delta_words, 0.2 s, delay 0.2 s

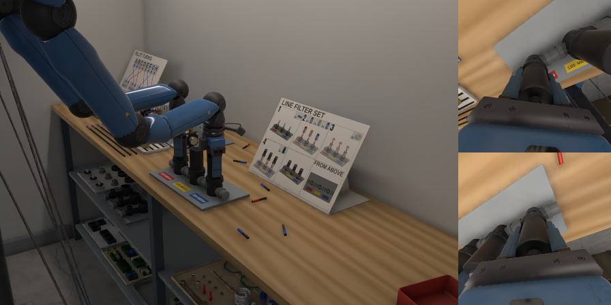R -46 614 1465, 0 100 0, 31 0 -95, 47. L -175 614 1645, 0 100 0, -10 0 -99, 47. Base. Camera 711, 0 35 94, 100 0 0

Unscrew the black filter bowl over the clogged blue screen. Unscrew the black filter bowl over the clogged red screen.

R up 1 near 1 ccw 17 open 13 L near 2 ccw 17 open 13 B500500500
